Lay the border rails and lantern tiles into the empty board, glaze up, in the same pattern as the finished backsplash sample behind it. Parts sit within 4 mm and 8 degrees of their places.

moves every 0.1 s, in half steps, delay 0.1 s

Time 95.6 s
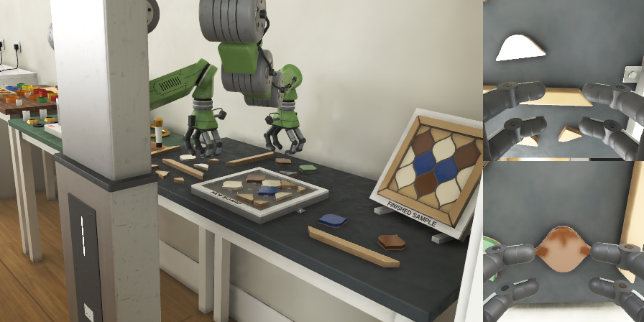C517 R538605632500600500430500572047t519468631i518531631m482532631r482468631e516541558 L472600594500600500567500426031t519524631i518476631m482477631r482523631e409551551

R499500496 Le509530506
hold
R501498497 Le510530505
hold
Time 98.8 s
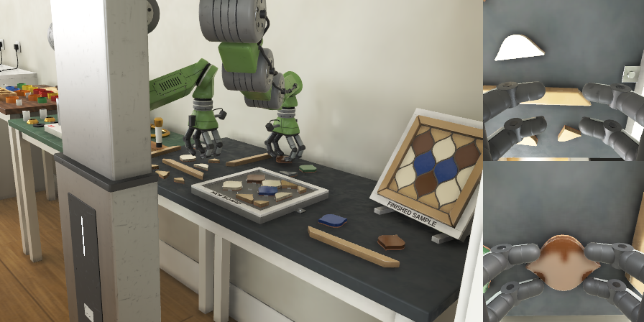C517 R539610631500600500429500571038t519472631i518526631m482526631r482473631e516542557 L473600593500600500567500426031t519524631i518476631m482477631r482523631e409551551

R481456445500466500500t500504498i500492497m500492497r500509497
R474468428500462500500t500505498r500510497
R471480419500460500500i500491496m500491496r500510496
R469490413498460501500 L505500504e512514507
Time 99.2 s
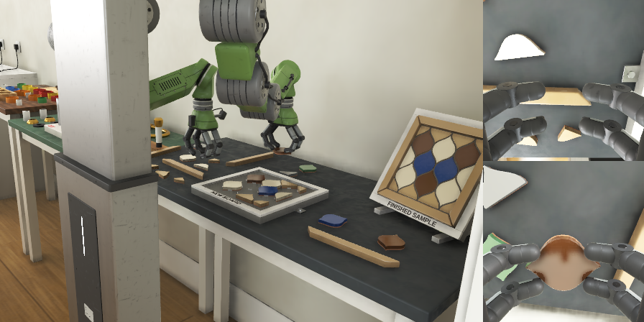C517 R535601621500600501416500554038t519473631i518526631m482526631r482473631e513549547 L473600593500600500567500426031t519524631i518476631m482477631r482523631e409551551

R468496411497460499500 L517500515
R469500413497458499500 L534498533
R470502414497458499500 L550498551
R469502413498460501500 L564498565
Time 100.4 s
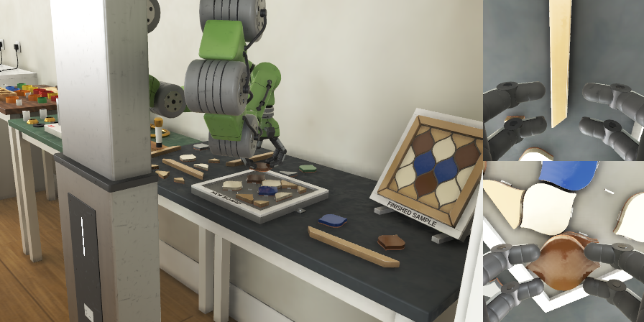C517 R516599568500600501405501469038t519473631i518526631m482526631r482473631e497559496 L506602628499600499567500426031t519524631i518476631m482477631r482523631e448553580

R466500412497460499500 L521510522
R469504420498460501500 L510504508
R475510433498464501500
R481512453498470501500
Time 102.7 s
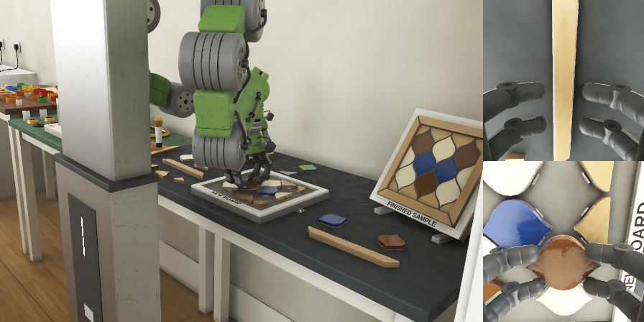C517 R507605544500600500428500431039t518472630i518526631m482526631r482473631e491557470 L512609635500600500567500426031t519524631i518476631m482477631r482523631e454555585

R499514498 L499518498
R499510498t500505498i500493497m500493497r500508496 L497512499
Ri500492497m500492496r500509496 L497506499
Rt500506498i500491497m500491496r500510496
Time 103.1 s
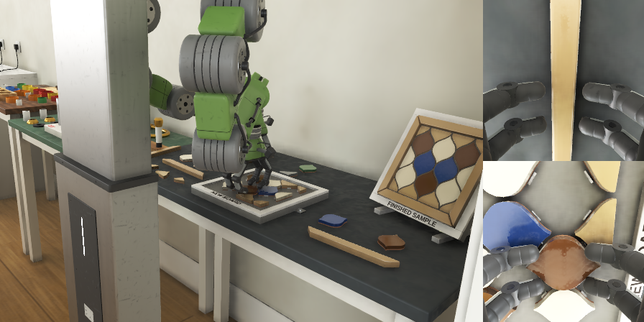C517 R507608544500600500428500431039t518472630i518526631m482526631r482473631e491558470 L512613635500600500567500426031t519524631i518476631m482477631r482523631e454556585

hold
hold
R499500498t500503499i500495498m500495498r500505498 Lt500492500i500506500m500505500r500495500
Rt500500499i500499500m500499500r500501500
Rt500499500i500501500m500501500r500499500 Li500506499m500505500r500495500
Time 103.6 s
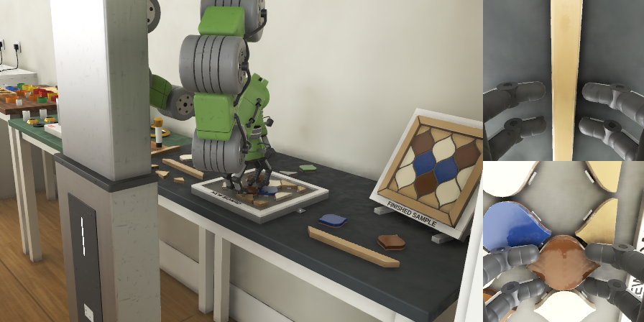C517 R507608544500600500428500431039t518472630i518526631m482526631r482473631e491558470 L512613635500600500567500426029t519522631i518477631m482477631r482523631e454556585

Rt500498500i500502500m500502500r500498500 Lt500502499i500506499m500505500r500495500
Rt500497500i500503500m500503500r500497500 Li500501499m500505500r500495500
Rt500496500i500504500m500504500r500496500 Lm500499500r500498500
Lt500497498i500506497m500505497r500494496
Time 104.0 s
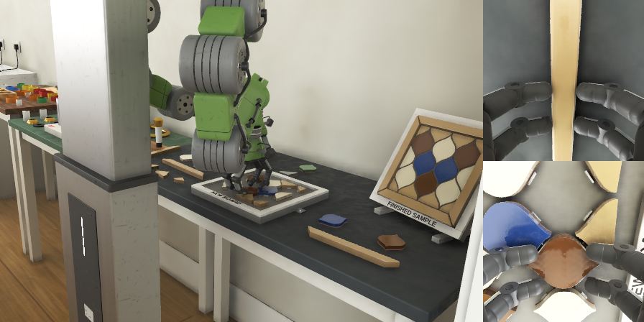C517 R507608544500600500428500431042t518470630i518528631m482528631r482471631e491558470 L512613635500600500567500426021t519519631i518482631m482483631r482518631e454556585

Rt500499500 Lt500492496i500513493m500512493r500488492
Lt500489495i500517491m500517491r500483490
Ri500501500 Lr500484491
R497492499 L499490498
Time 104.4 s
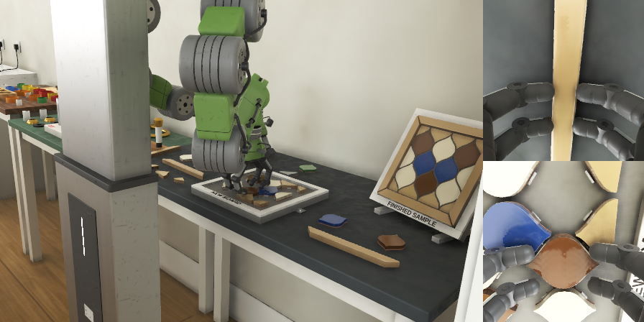C517 R507608544500600500428500431047t518468630i518530631m482531631r482469631e491558470 L512613635500600500567500426017t519517629i518484629m482484630r482516630e454556585

R497480499 L499478498
R508468502500502500500i500501500m500501500 L499464496500494500500
R524458508500504500500 L501450490500486500500
R550462518500506500500 L502448482500476500500
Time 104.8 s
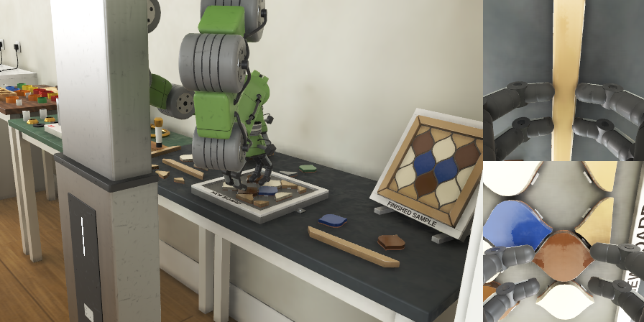C517 R508605544500600500427500431048t518468630i518531631m482531631r482469631e491557470 L512609635500600500568500427017t519517629i518484630m482484630r482516630e454555585

R577480526500508500500 L505456471500466500500
R598494529499510498500 L506470462498462501500
R607498525501512497500t500501501 L509480458498460501500
R608498515501512497500 L510490453500460500500
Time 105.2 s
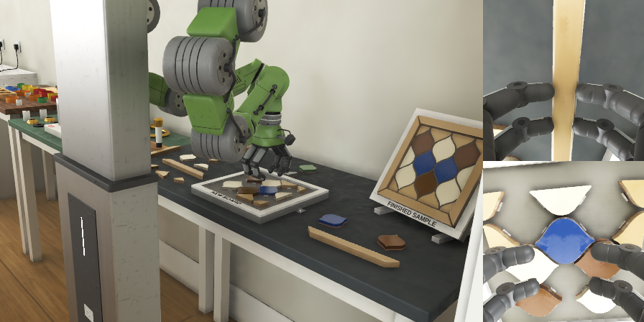C517 R523600549499600500424499435048t518468630i518532631m482532631r482469631e491555482 L513601629500600500583500444017t519517629i518484630m482484630r482516630e453553583

R603498507502510499500 L509494451500460500500
R593498496501510497500 L508498450500462500500
R587500486501510497500 L509498451500462500500
R579500479501510497500 L507500452498460501500
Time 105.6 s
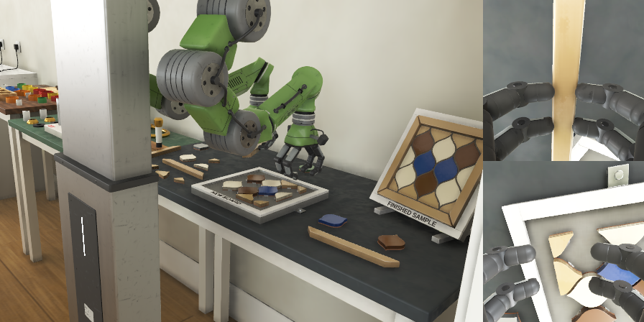C517 R544600551499600500419499442047t518469631i518532631m482532631r482469631e497555493 L516599620500600500595500470017t519517629i518484630m482484630r482516630e452555579

R574498471499510498500 L507498452498460501500
R566498462499510498500 L509498451500460500500
R560498456501510497500 L509498451500462500500
R555500449501512497500 L507500452500462500500
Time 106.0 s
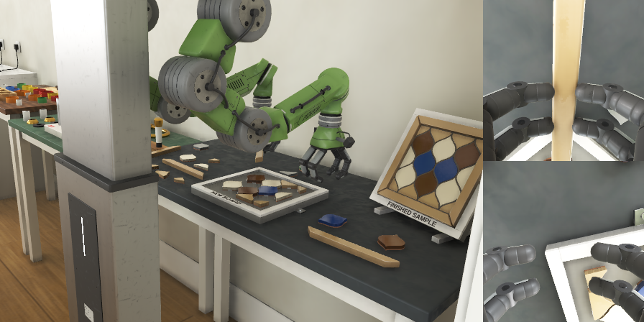C517 R562600544499600500414499449047t518469631i518532631m482532631r482469631e504554498 L518600608500600500600500503017t519517629i518484630m482484630r482516630e451558575

R549500444499512498500 L507498452500460500500
R545498437499510498500 L507498452499460498500
R542498432499510498500 L508498454499460498500
R538498427499510498500 L508498454500462500500
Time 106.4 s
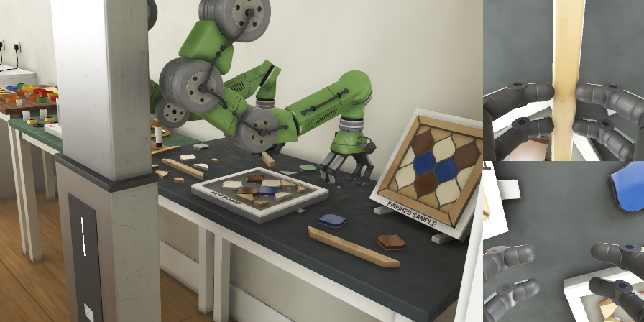C517 R572600534500600500411500455047t518469631i518532631m482532631r482469631e506554497 L520599600500600501596500528017t519517629i518484630m482484630r482517630e451559572

R536500424500510500500 L507498452498462501500
R532500421500510500500 L507498452498460501500
R531498420499510498500 L507498452500460500500
R529496416499510498500 L508498454500460500500
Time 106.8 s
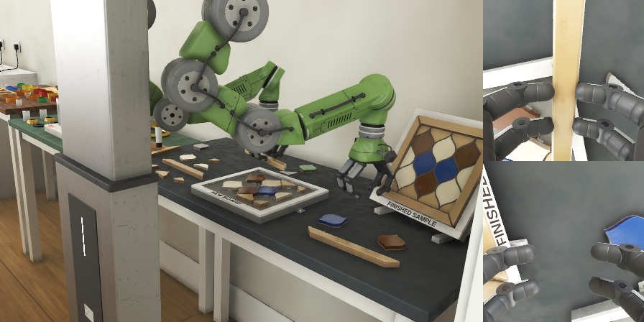C517 R580600518499600501408500462047t518469631i518532631m482532631r482469631e508553495 L521600590500600500584500554017t519517629i518484630m482484630r482517630e451561570

R526498416497510499500 L506498455499462498500
R525500414497510499500 L507498452499462498500
R527498413499510498500 L507498452500460500500
R527498413499510498500 L508498454500460500500
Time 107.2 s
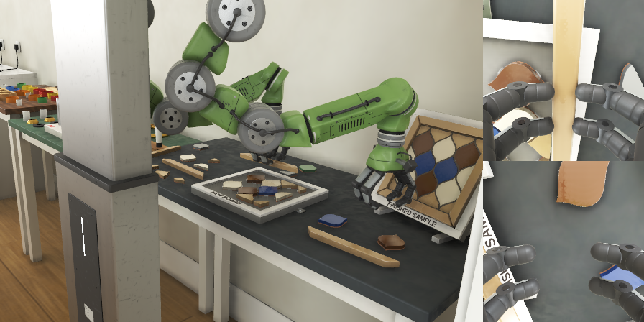C517 R586600501500600501405500469047t518469631i518532631m482532631r482469631e511553493 L524600580500600500565500576017t519517629i518484630m482484630r482517630e452563568

R525498414497510499500 L508498454500460500500
R523498423498510501500 L508498454499462498500
R520498436500510500500 L505500453497462499500
R512498456499508498500 L505498453497462499500
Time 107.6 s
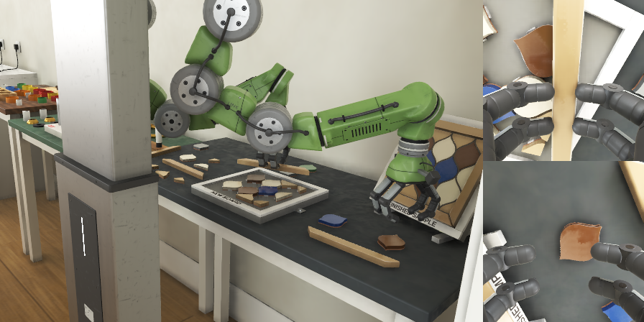C517 R592600483499600501403500476047t518469631i518532631m482532631r482469631e517552490 L526600570500600501540499591017t519517629i518484630m482484630r482517630e454564565

R505498475499506498500 L505498453500460500500
R501498490 L506498455500460500500
L506498455500460500500
L506498455499462498500
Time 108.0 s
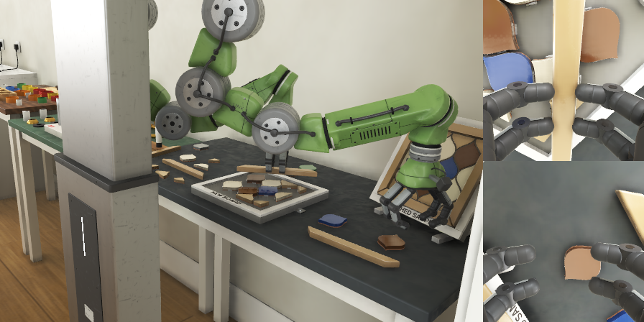C517 R595600476500600501402500480047t518469631i518532631m482532631r482469631e520551488 L528600560500600500513500599017t519517629i518484630m482484630r482517630e456565563

L507498452499462498500
L507498452498460501500t500491495m500514493r500485493
L508496454498460501500
L506498455499460498500
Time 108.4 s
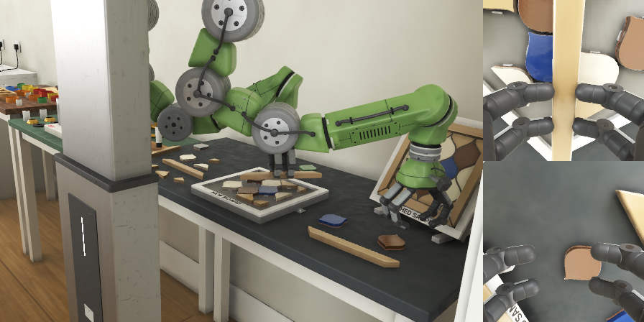C517 R595600476500600501402500480047t518469631i518532631m482532631r482469631e520551488 L530600550500600500484500599017t519517629i518484630m482484630r482517630e459565560

L505498453499460498500
L505498453500460500500
L505498453500462500500
L506500458499462498500
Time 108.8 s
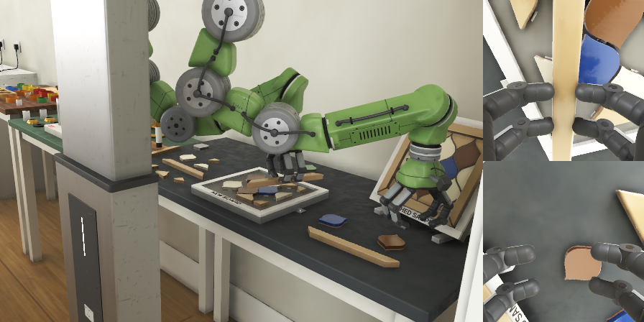C517 R595600476500600500402500480047t518469631i518532631m482532631r482469631e520551488 L532600541500600500456500590017t519517629i518484630m482484630r482516630e462565556

L506504465499464498500
L504506476500472500500
L500504486500482500500
L498502494499490498500
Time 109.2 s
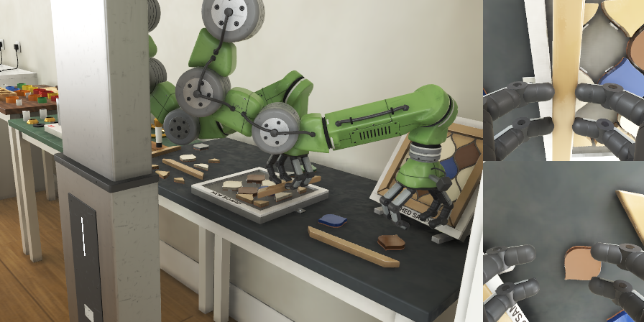C517 R595600476500600501402500480047t518469631i518532631m482532631r482469631e520551488 L533601533500600500435499576017t519517629i518484630m482484630r482516630e464566553

hold
hold
L497496502500500500500
hold
